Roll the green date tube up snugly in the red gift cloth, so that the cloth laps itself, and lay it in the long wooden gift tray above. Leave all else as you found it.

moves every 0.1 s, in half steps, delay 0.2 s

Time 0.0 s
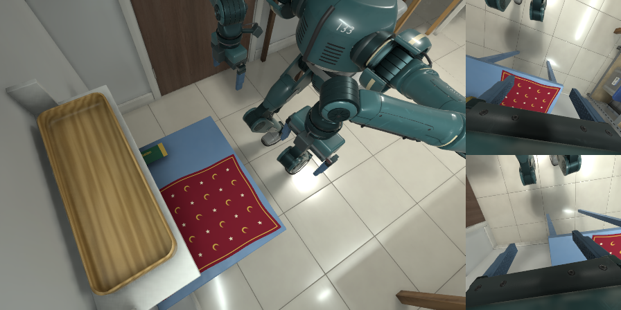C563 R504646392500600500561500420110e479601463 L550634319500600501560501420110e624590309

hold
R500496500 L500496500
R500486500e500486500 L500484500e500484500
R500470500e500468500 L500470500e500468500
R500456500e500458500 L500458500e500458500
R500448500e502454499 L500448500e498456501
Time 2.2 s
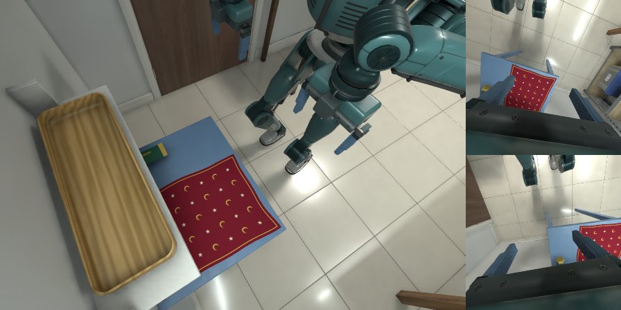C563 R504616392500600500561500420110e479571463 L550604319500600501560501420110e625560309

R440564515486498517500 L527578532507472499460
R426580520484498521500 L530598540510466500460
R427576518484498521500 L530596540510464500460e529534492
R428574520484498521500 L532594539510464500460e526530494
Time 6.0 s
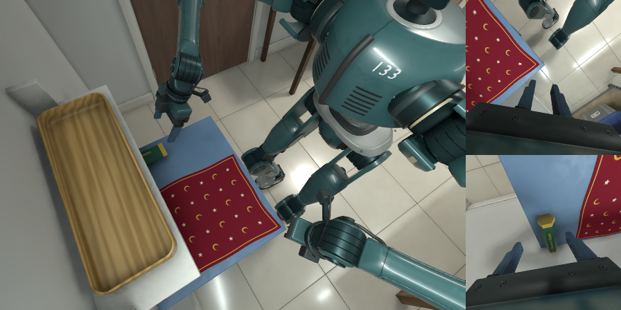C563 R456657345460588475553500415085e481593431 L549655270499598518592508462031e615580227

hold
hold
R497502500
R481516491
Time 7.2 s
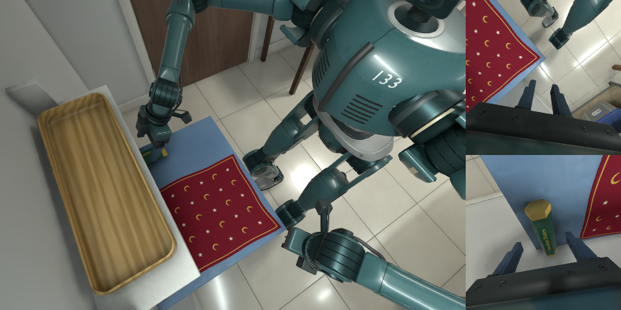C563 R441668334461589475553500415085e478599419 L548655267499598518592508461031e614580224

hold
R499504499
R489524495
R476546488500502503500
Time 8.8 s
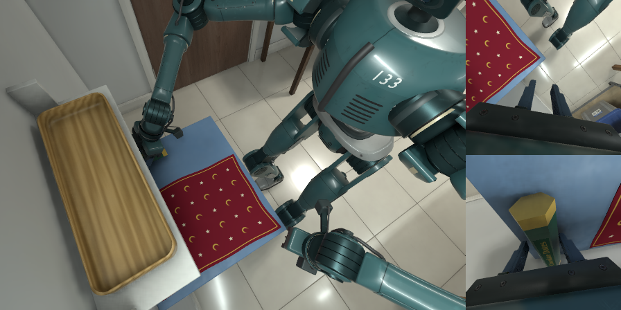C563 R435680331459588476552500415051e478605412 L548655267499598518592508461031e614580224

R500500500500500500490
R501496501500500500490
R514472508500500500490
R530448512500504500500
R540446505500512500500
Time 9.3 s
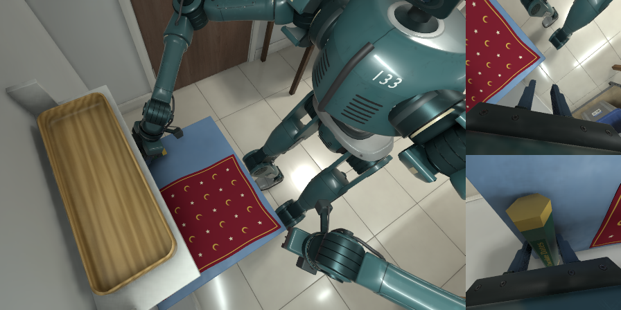C563 R437678332459588476552500414049e478604413 L548655267499598518592508461031e614580224

R545466493500520500500
R546484480500528500500
R549496469500534500500
R550500465500538500500
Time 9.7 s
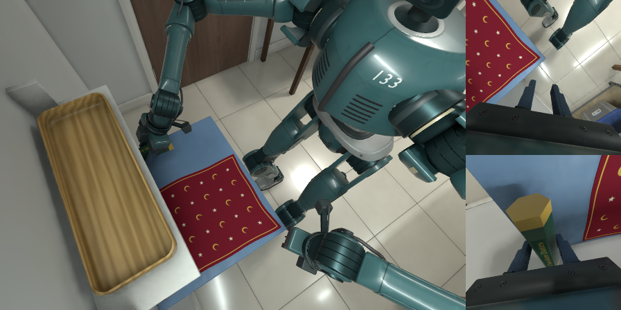C563 R444670331457588480542500409049e477601413 L548655267499598518592508461031e614580224

R550500468500540500500e497508436
R550500468499538499500
R550500468499538501500
R550502468499538501500
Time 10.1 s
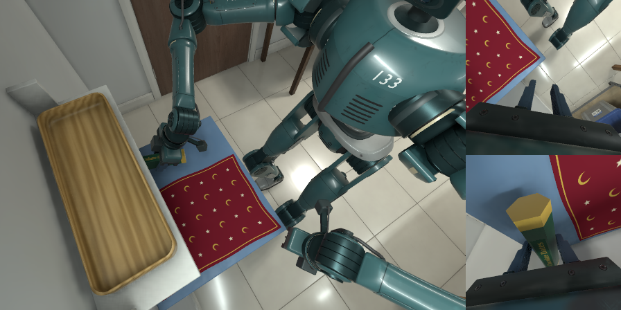C563 R455670325453588493515500401049e477604400 L548655267499598518592508461031e614580224

R551500466500538500500
R553500467500538500500
R553500467500538500500 L500500500500498500500
R552502469500538500500 L499500501504486498500
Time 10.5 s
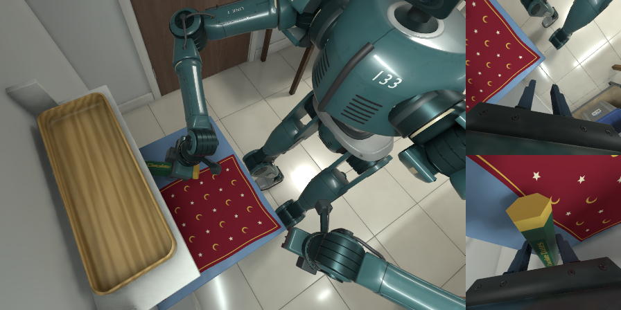C563 R466670317453588506487500401049e479607385 L548655267499598518592508461031e614580224

R552502469499538501500 L500500503507472498500
R553500467499538501500 L500500503510466498500
R554500466499538499500e529506440 L500500503510464498500
R554500466499538499500e529488434 L497500503510464498500
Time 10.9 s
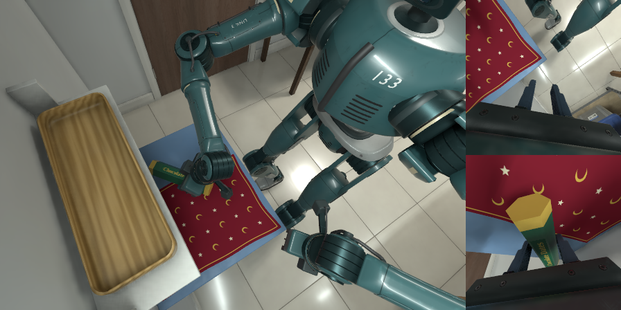C563 R477671311456588519459500409049e485611371 L548655267497598521596508474031e616581224

R553500467500538500500e531478436 L497500503508466497500
R553500467500538500500e535478434 L497500503508466497500
R553500467500538500500e538476437 L499500501510466498500
R553502467499536501500e540482444 L500500503510466498500
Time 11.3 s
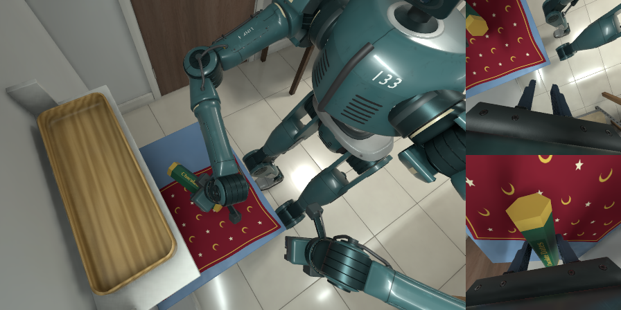C563 R490671303465588532432500427049e492608357 L548655268492596527600507504031e619582225

R550504468499534501500e541496454 L499500501508466497500
R539514476500526500500 L497500503508466497500
R526524484499518499500 L497498503510464498500
R514536491499510499500 L497498503510464498500
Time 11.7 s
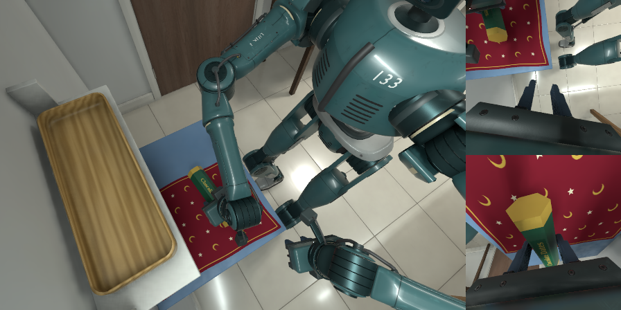C563 R500672297473588539417499444049e500607346 L548655268488595530596504527031e623583225

R506542497 L497500503507468498500
R500530500 L499500501504480498500
hold
hold
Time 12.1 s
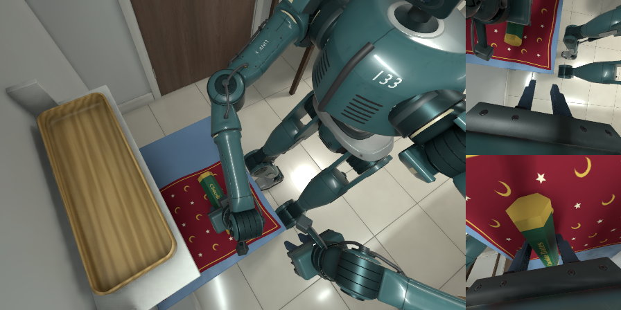C563 R502680295476588541414500450049e504611345 L547655269482593532587500549031e626584225

hold
hold
hold
R500502500500500500521
hold
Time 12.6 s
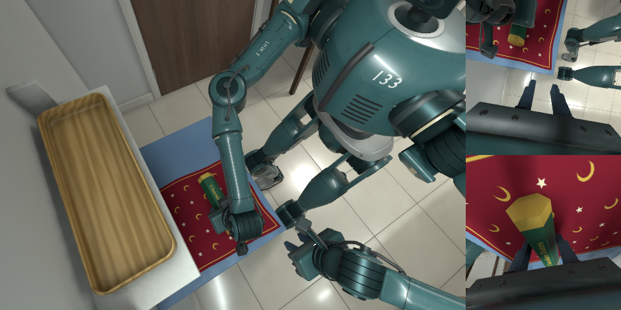C563 R502680295476588541414500449049e504611344 L547655269481593532586500550031e626584225

hold
hold
hold
hold
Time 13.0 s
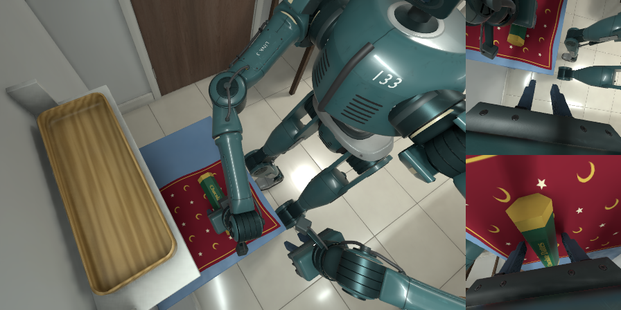C563 R502680295476588541414500449070e504611344 L547655269481593532586500550031e626584225

R500484500493500496500
R500454500478500488500
R502440507470500482460 L500500500
R508452518467500480500
R514476532467500480500 L495510509
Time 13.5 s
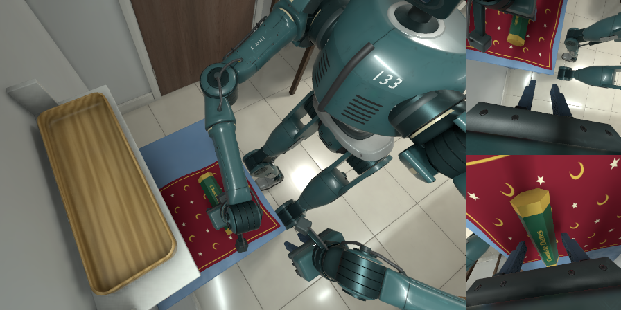C563 R503671296484595526414499449061e495607352 L547655269481593532586500550031e626584225

R517498549467502480500 L485526522
R519512559467500480500 L477538533e445494492
R521516562467500480500 L476542537e438496493
R523518563470500480500 L476542537e435502496
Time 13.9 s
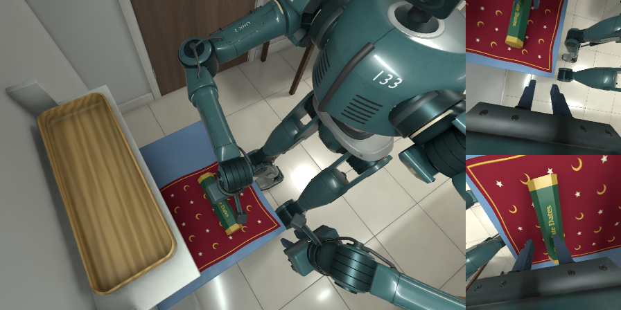C563 R506670305496600504414499449030e483609374 L544660273481593532586500550031e619584224

R523516563470500480500 L476542537e435510499
R521516559468500481500 L472542545e426510502
R521516559468500481500 L468546555
R515520548476500485500 L466548556
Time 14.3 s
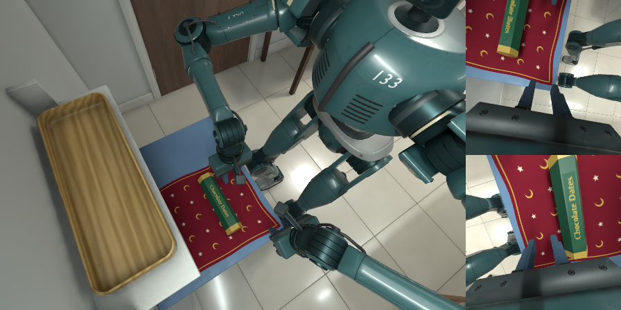C563 R511674320512597477414499450030e480615400 L538670283481593533586500550031e605585224

R511528529484498491500 L470548549
R505536513 L480546533
R502542504499500499500 L492542514499500501500
R501534501 L499530501
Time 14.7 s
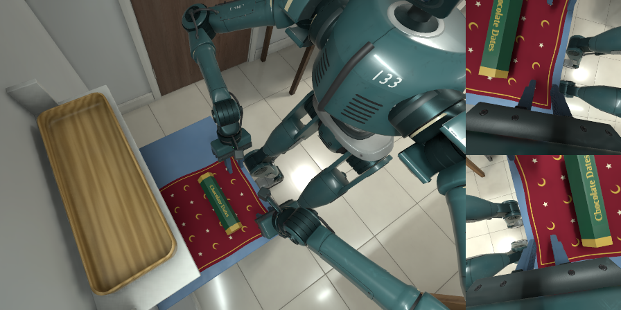C563 R513679325518593468414499449030e483619415 L533679292482593533586499550031e589591227

R501516501
hold
L500500500
hold
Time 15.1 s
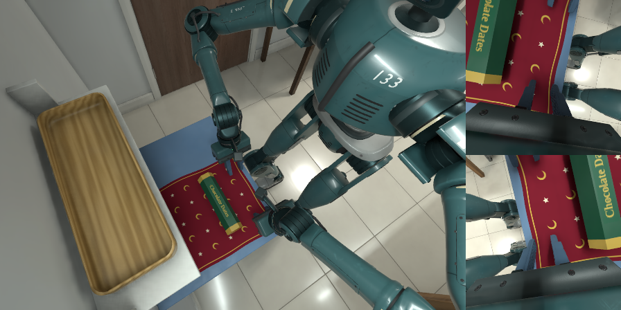C563 R513683325518593467414499449030e484620415 L533683293481593532586500550031e588593227

L500502500
L500506500
L500508500
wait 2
R497508500501500499490 L497506497500500500490
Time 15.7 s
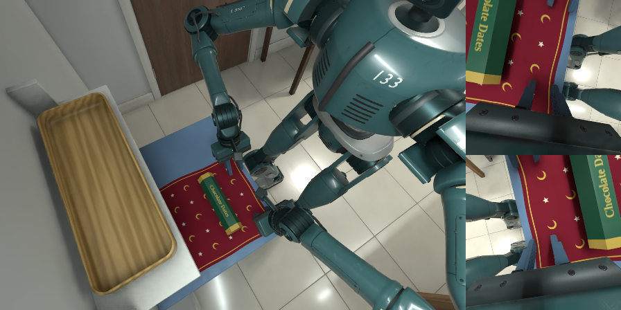C563 R513683325518593467414499449030e484620415 L533683293481593532586500550031e588594227

R494508497503500500490 L494504494500500500490
R491508497501500501490 L491504495500500500490
R491508497501500501490 L491504495500500500490
R491508497 L491504495500500500491
R491508497501500501495 L491504495500500500495
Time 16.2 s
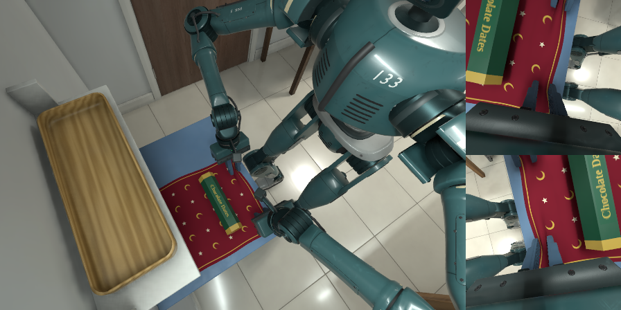C563 R512683325519593467414499449011e483620415 L532683292481593533587500550014e587594227

R490508496501500501495 L491504495
R490504496 L490500493e493492502
R484488493 L486484489
R477468489 L478464488
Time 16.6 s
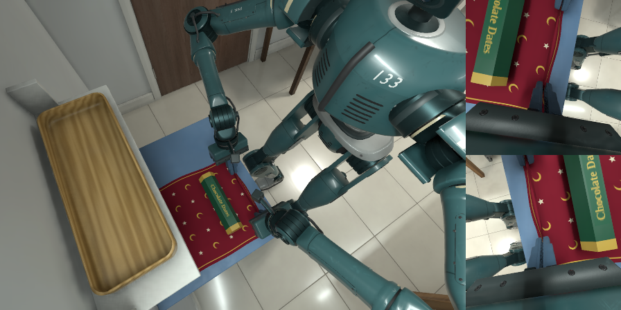C563 R511683324519593468414499449002e483620414 L530683291481592533587500550006e586593228

R471454484 L473452485500500500490
R467454483500502500500 L468456481
R461460477 L461460477
R455466474 L457466473
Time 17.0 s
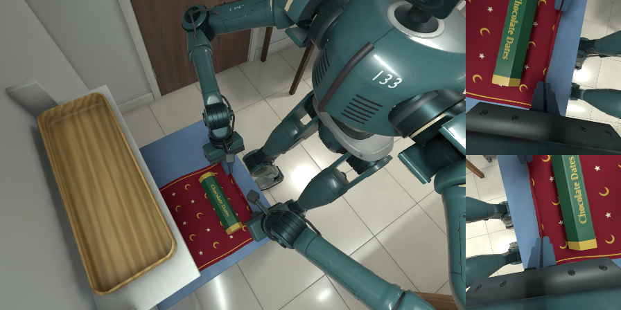C563 R505675321518593468414499450002e481616412 L524675288481592533587500550002e587588227

R451474473 L453474472
R448482470 L450484469
R448494470 L448494467
R447500469 L450500469
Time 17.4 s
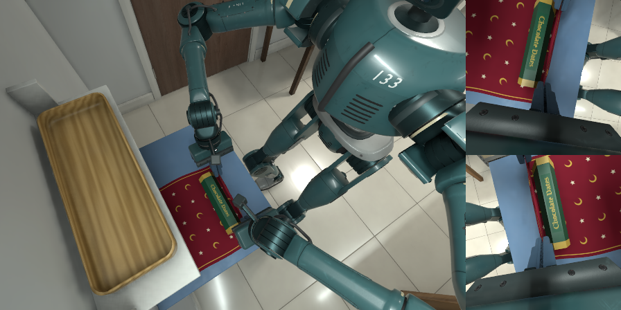C563 R496669316518593468414500450002e480613408 L516669283481592533587500550002e584587228

R450506472 L453506472e473504511
R456512477 L457512473
R460516478 L460516476497500500500
R464516480 L465516478
